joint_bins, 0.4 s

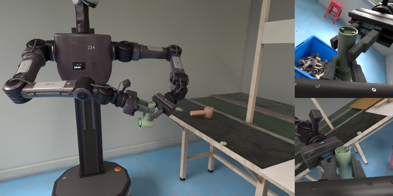R joints 58 12 -73 86 -31 1 -101, 476 257 153, 7 94 -34, 90 -21 -37, 28. L joints 53 89 -79 108 -17 42 -100, 457 251 114, 31 -86 -40, -78 -47 42, 28. Torso joints 634. Camera 1248 -7 406, -92 29 -25, 30 95 1

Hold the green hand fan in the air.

129 128 128 129 127 127 129 0 128 127 128 127 126 129 127 113 128
